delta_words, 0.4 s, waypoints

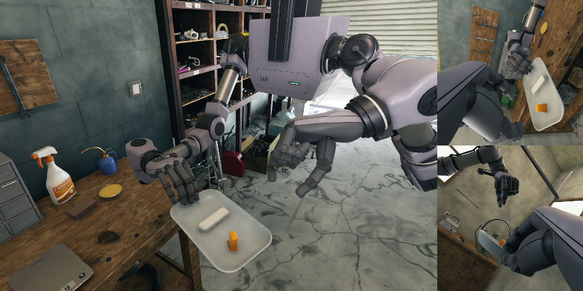R -73 352 414, 50 60 -62, 46 -79 -40, 0, tips 15 42 124, 21 54 126, 5 55 125, -11 55 122, -29 50 110. L 107 234 310, -48 77 -43, 78 14 -61, 22, tips 15 -21 124, 23 -73 125, 5 -43 74, -11 -40 66, -27 -38 59. Base. Camera 709, -1 47 88, 100 3 0

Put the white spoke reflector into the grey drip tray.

R away 1 tipaway 0t503521491i498479490m500496498r500496498l500501500 L away 1 tipaway 0 open 1t500500500i499501500m500499500r500500500l500500500 B512521527
